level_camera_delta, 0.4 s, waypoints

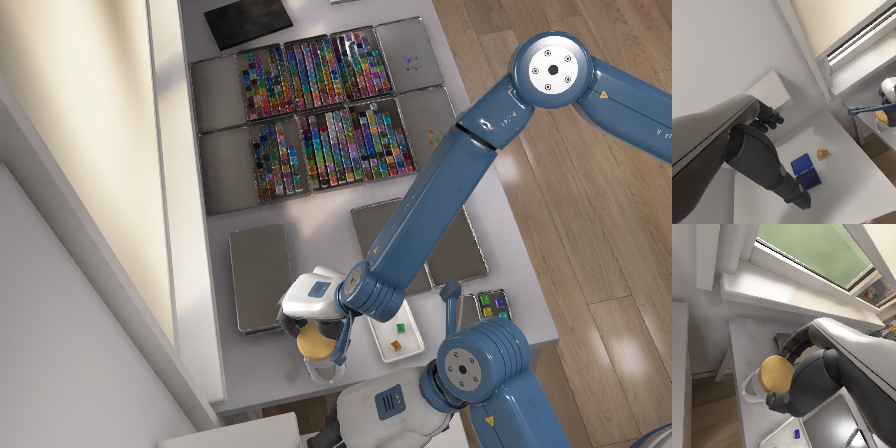R -168 1393 663, 0 100 -1, -86 0 51, 70, tips 22 20 177, 34 112 178, 9 110 178, -14 60 80, -31 60 73. L -42 1101 369, 0 100 0, 98 0 19, 136, tips 22 15 175, 30 -149 177, 6 -149 178, -18 -150 173, -40 -147 146. Camera 1527, -8 83 55, 100 10 0

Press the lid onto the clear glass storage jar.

R500504499499499500485t503540491i498478497m500479494r500500500l501500500 L500501500
